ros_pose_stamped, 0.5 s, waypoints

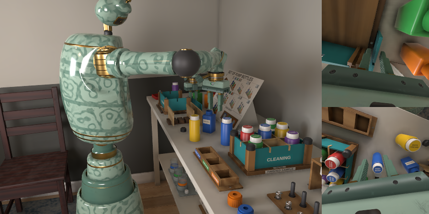R 498 -216 991, 0 0 -100, -50 86 0, 40. L 579 393 867, 0 0 -100, 100 5 0, 24. Base. Camera 79 -1315 1325, 16 95 -27, 98 -17 -4
right_pose: {position: {x: 0.4984, y: -0.2156, z: 0.9912}, orientation: {x: 0.260, y: -0.966, z: 0.000, w: 0.002}}
right_gripper: {position: 0.0402}
left_pose: {position: {x: 0.5786, y: 0.3930, z: 0.8669}, orientation: {x: 0.691, y: 0.723, z: 0.001, w: 0.001}}
left_gripper: {position: 0.0240}
base: {forward: 0.0000, left: 0.0000, turn_left: 0.000}

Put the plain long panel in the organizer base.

right_pose: {position: {x: 0.4982, y: -0.2155, z: 0.9914}, orientation: {x: 0.260, y: -0.966, z: 0.000, w: 0.002}}
left_pose: {position: {x: 0.5782, y: 0.3923, z: 0.8625}, orientation: {x: 0.691, y: 0.723, z: 0.002, w: 0.001}}
left_gripper: {position: 0.0000}
base: {forward: -0.0002, left: 0.0001, turn_left: 0.000}
